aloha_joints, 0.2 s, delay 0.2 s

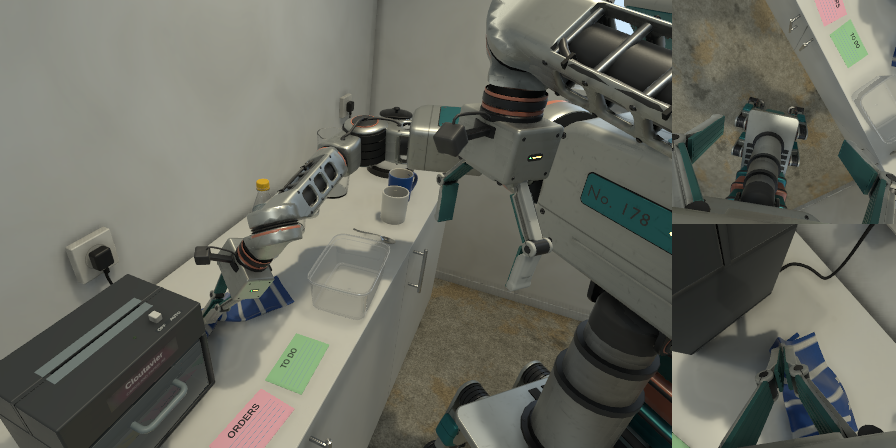R joints 92 34 -97 80 -149 88 12, 763 -309 63, 49 -24 -84, 18 -91 37, 2. L joints 125 9 -83 91 -101 124 -136, 419 -14 349, 0 0 -100, 0 -100 0, 144. Torso joints 251. Camera 745 336 656, -30 -80 -53, -94 33 3
[2.190, 0.153, -1.455, 1.588, -1.768, 2.159, -2.376, 1.00, 1.605, 0.591, -1.684, 1.400, -2.601, 1.539, 0.201, 0.02, 0.251]

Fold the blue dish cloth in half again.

[2.190, 0.154, -1.456, 1.589, -1.768, 2.159, -2.377, 1.00, 1.575, 0.591, -1.737, 1.523, -2.694, 1.437, 0.150, 0.03, 0.251]
